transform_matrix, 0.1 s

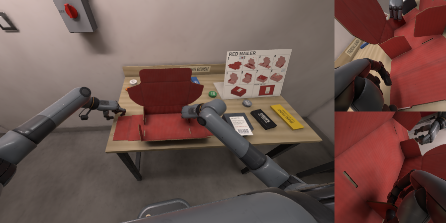R 554 -212 40, 54 -21 -81, 25 96 -8, 0, tips 18 32 106, 24 47 106, 6 45 63, -14 43 57. L 622 194 34, 3 -11 -99, -26 96 -12, 22, tips 18 -20 107, 26 -72 109, 6 -44 75, -13 -40 66. Base. Head -10 50. Camera 123 -12 618, 64 -11 -76, -17 -98 0
right matrix: -0.800 0.255 0.543 0.554 0.162 0.964 -0.213 -0.212 -0.578 -0.083 -0.812 0.040; gripper: 0.000; thumb: 0.018 0.032 0.106; index: 0.024 0.047 0.106; middle: 0.006 0.045 0.063; ring: -0.014 0.043 0.057
left matrix: -0.966 -0.255 0.035 0.622 -0.258 0.960 -0.114 0.194 -0.004 -0.119 -0.993 0.034; gripper: 0.022; thumb: 0.018 -0.020 0.107; index: 0.026 -0.072 0.109; middle: 0.006 -0.044 0.075; ring: -0.013 -0.040 0.066
base: 0.000 0.000 0.000
head: -0.175 0.871

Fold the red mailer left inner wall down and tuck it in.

right matrix: -0.809 0.254 0.530 0.555 0.158 0.963 -0.220 -0.213 -0.566 -0.094 -0.819 0.028; thumb: 0.021 0.051 0.096; index: 0.023 0.029 0.091; ring: -0.013 0.043 0.057
left matrix: -0.966 -0.258 0.036 0.623 -0.260 0.959 -0.108 0.194 -0.007 -0.114 -0.993 0.028; gripper: 0.023; thumb: 0.018 -0.019 0.108; index: 0.026 -0.074 0.109; middle: 0.006 -0.044 0.076
head: -0.173 0.871
